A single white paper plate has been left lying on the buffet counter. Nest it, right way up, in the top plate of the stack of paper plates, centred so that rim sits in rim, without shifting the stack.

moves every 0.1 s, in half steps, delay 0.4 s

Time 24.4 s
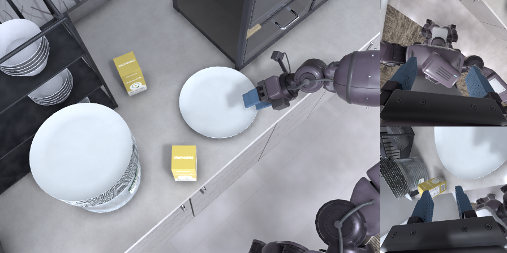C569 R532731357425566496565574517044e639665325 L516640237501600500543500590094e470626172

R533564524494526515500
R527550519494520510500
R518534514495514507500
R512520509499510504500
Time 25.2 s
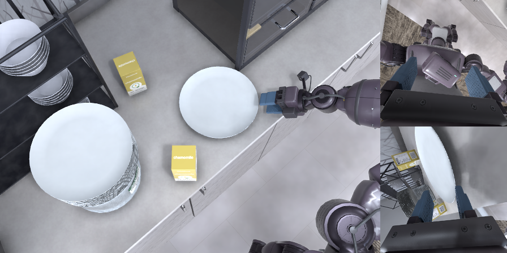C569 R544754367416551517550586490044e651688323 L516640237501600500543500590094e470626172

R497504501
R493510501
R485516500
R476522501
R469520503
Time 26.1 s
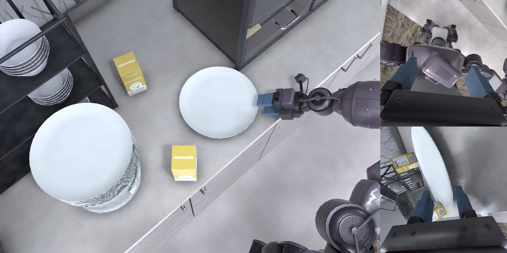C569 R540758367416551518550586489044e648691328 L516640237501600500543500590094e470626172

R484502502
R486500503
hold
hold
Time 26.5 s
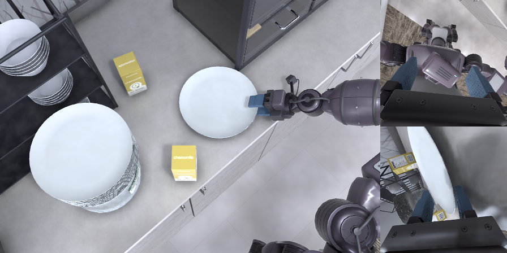C569 R535760368416551518550586489044e644691333 L516640237501600500543500590094e470626172

R502500501500500500460
R500500500500500500460
R500500500500500500460
hold
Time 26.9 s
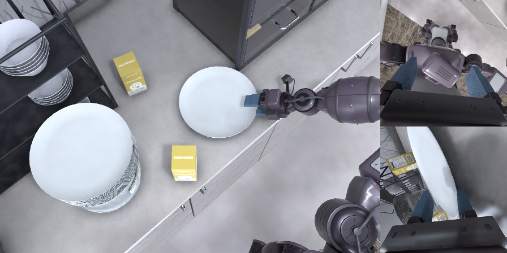C569 R533760368416552518550586489044e642691334 L516640237501600500543500590094e470626172

R500500500500500500463
hold
hold
hold
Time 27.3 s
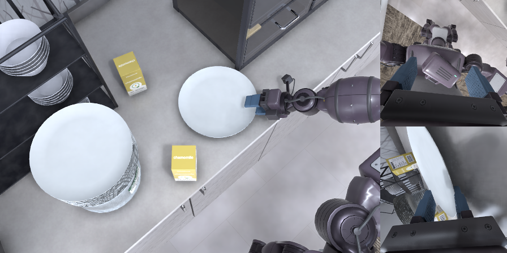C569 R533760368416552518550586489023e642691334 L516640237501600500543500590094e470626172

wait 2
R503490497
R506478491
R508460486503498499500
R509444482503496499500
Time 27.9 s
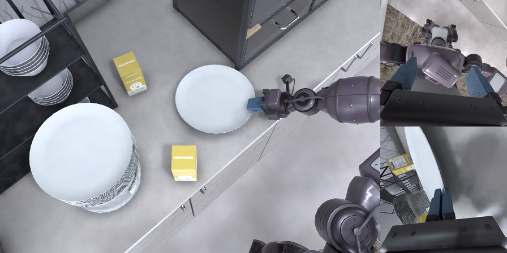C569 R533760368416552518550586489002e642691334 L516640237501600500543500590094e470626172

R504426478503494499500
R497410475503494499500e509438462
R489402474501494498500e502434462
R481398471501494498500e495434464
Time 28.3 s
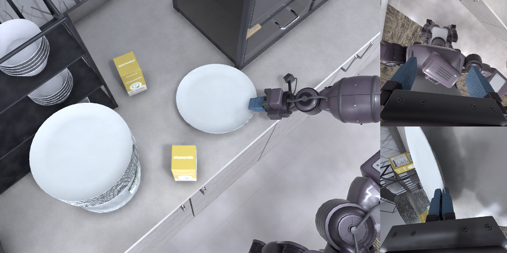C569 R534755367416552518551586489002e643686332 L516640237501600500543500590094e470626172

R471400469503492499500e487436469
R462402470503492499500e481440473
R453406466503492499500e475446481
R445410465503492499500
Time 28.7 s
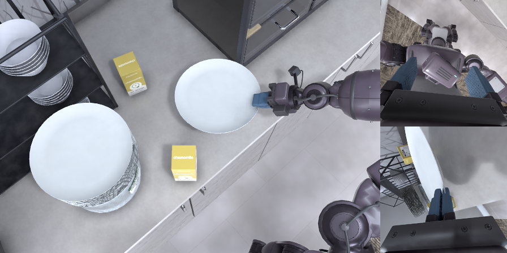C569 R534735361417553515553585493002e644669323 L516640237501600500543500590094e470626172

R438418462502492501500
R432424460502492501500
R424434459503492499500
R418442458503492499500
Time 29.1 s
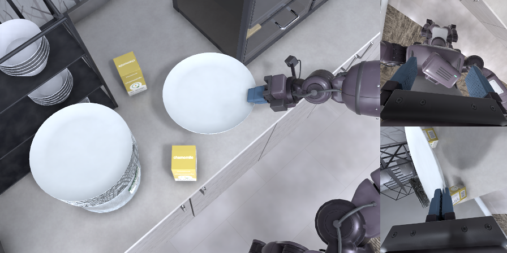C569 R526715354417555512555583497002e638656318 L516640237501600499543500590094e470626172

R414450457503494499500
R410458455502494501500
R405468453502494501500
R403478452500494500500e407464506
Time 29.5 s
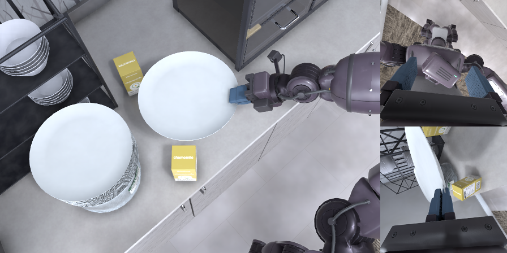C569 R513701347417556509556583500002e630647318 L516640237501600499543500590094e470626172

R403488451501494498500e409476513
R403496451500494500500e408486519
R403502451502494501500e406494525
R403508451e405504527
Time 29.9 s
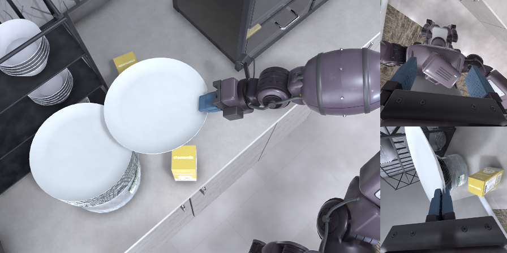C569 R492691336418557506557582504002e607634318 L516640237501600499543500590094e470626172

R406514454500496500500e406514529
R413518459e413522530
R427516467e427526527
R442512473499498502500e441526524
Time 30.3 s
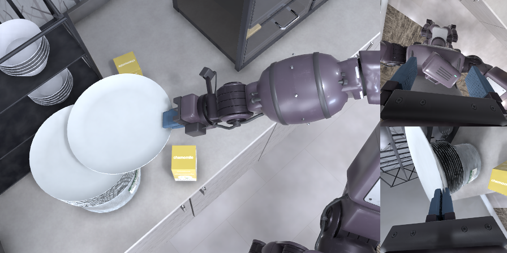C569 R471691326418558504558581506002e586632323 L516640237500600500543500590094e470626172

R458508481e456522519
R471508486e471516514
R485504494e484510507
hold
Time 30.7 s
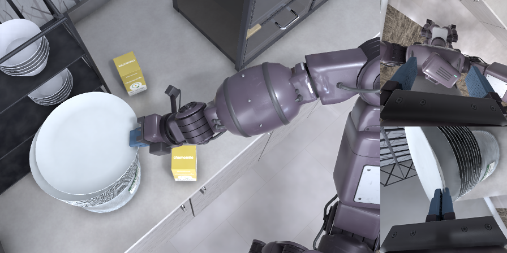C569 R454694318419558503558581507002e570637328 L516640237501600500543500590094e470626172

hold
hold
hold
hold
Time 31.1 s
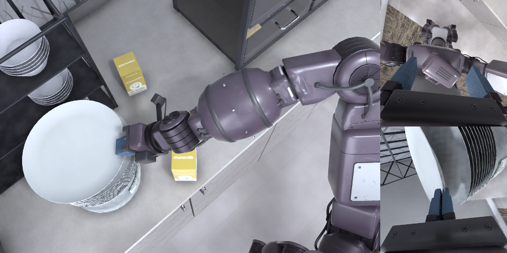C569 R449696315418558503558582507002e566639330 L516640237501600500543500590094e470626172

R499506502e500506506
R500510504e499512513
R500514506501502503500e501514518
R500514506e497516518
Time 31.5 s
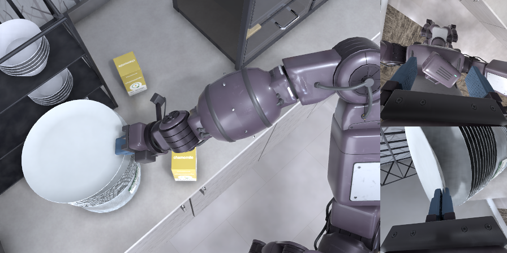C569 R449695315418557503557582507002e566639330 L516640237501600500543500590094e470626172

R500516504e497518518
R500518504499502502500e495520517
R499518504e497520518
R499512502500500500511e499516514
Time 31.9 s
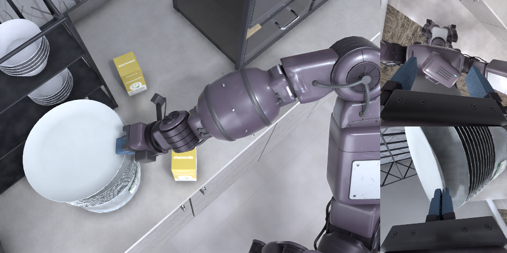C569 R449698316418557504557582507002e565642333 L516640237501600500543500590094e470626172

R502504501500500500500
R501500498
hold
hold
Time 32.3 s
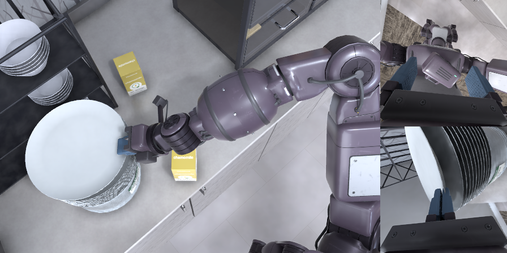C569 R448701318417556505556583506002e565646336 L516641237501600500543500590094e470626172

hold
hold
hold
R507500499
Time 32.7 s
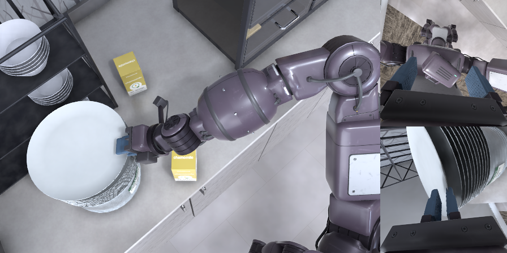C569 R448701317417556504556583506013e565646337 L516640237501600500543500590094e470626172

R515498500e516512515
R519496501e522518522
R521496502e524516520
R524498499e522514515
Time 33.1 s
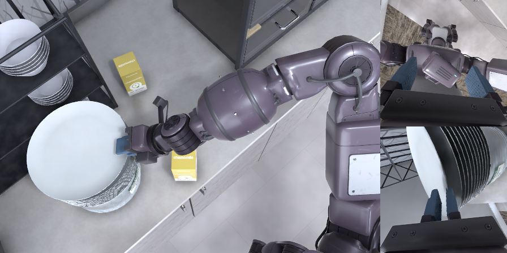C569 R449701317417556504556583506013e565646337 L516640237501600500543500590094e470626172

R527494498500500500540
R541490499500500500540
R554482500500500500540
R559474498500500500540
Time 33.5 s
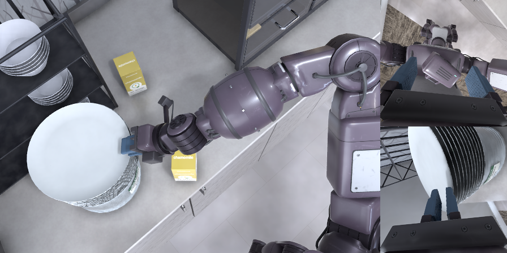C569 R453701317417556505556583506013e570650341 L516640237501600500543500590094e470626172

R553468497500500500540
R538474498500500500540
R523480501501500498540
R511490500501500498540
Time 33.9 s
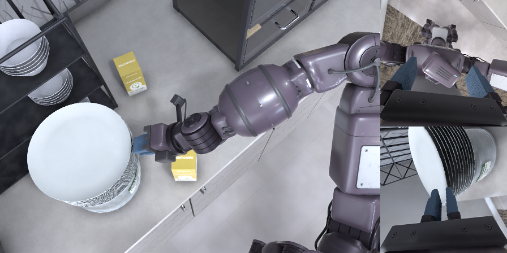C569 R462698317417556504556583506018e581653345 L516640237501600500543500590094e470626172

R503496499
hold
hold
hold
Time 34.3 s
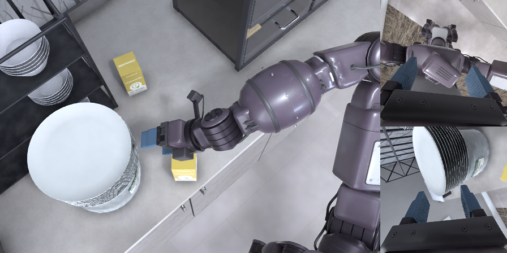C569 R470693317417556505556583506076e587657347 L516640237501600500543500590094e470626172

hold
R500500500
hold
hold
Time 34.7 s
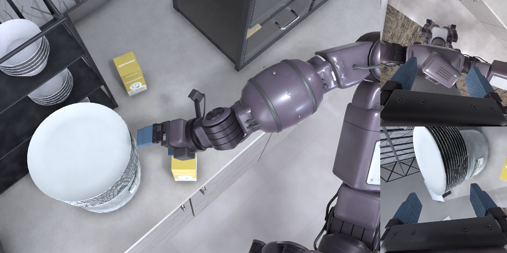C569 R470693317417556505556582506094e587656347 L516640237501600500543500590094e470626172

hold
hold
hold
hold
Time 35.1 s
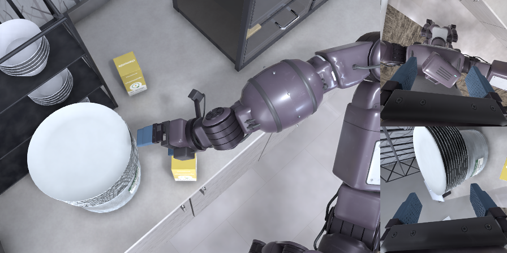C569 R470693317417556505556582506094e587656347 L516640237501600500543500590094e470626172

hold
hold
hold
hold
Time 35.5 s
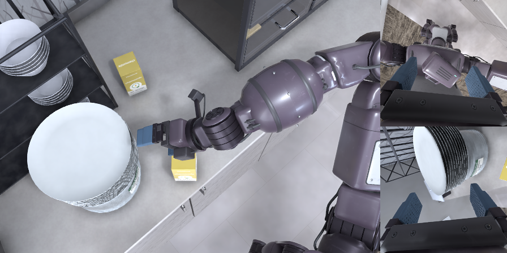C569 R470693317417556505556582506094e587656347 L516640237501600500543500590094e470626172

done
